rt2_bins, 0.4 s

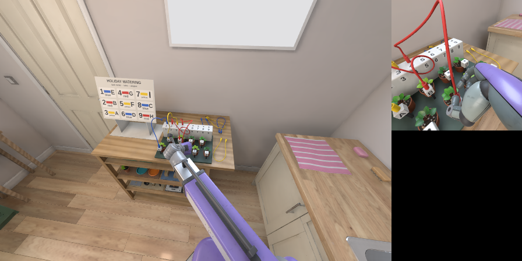R 549 461 1020, 43 52 -74, 66 -74 -14, 3, tips 18 32 104, 18 64 105, 6 36 87, -9 31 78, -18 33 70. Base. Head 18 43. Camera 34 199 1686, 70 23 -68, 31 -95 0

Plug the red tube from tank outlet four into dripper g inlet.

0 129 128 128 128 128 128 255 128 130 129 128 125 128 128 128 128 128 128 128 128 128 128 128 128 128 128 128
